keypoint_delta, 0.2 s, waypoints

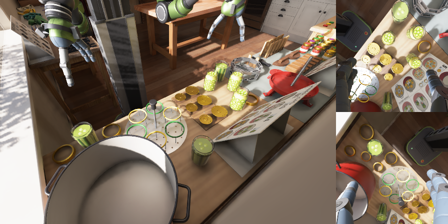R -303 280 469, 0 100 0, 7 0 100, 126, tips 0 -75 146, 12 74 147, -12 74 147. L 263 289 743, 0 100 0, 95 0 -31, 126, tips 0 75 145, 12 -74 147, -12 -74 147. Base. Camera 641, -1 73 68, 100 2 0

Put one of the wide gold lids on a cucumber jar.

R501501498500500501500499501t500500500i500500500m500500500 L501501498500500501500500501 B548487513
